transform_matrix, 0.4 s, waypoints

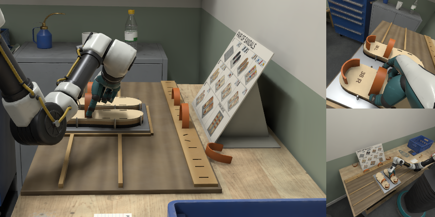R 481 -168 70, -17 33 -93, 87 49 1, 39, tips 16 10 124, 16 84 125, 6 44 63, -10 43 56, -22 41 52. Base. Camera -787 -993 525, 87 41 -29, 43 -90 3
matrix: -0.460 0.871 -0.174 0.481 0.806 0.491 0.331 -0.168 0.374 0.012 -0.928 0.070; gripper: 0.039; thumb: 0.016 0.010 0.124; index: 0.016 0.084 0.125; middle: 0.006 0.044 0.063; ring: -0.010 0.043 0.056; little: -0.022 0.041 0.052
base: 0.000 0.000 0.000

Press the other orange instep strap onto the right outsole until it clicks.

matrix: -0.463 0.867 -0.185 0.478 0.804 0.499 0.322 -0.167 0.372 0.001 -0.928 0.052; gripper: 0.025; thumb: 0.018 0.051 0.114; index: 0.019 0.044 0.115; middle: 0.006 0.045 0.063; little: -0.021 0.042 0.051
base: 0.000 0.000 -0.001
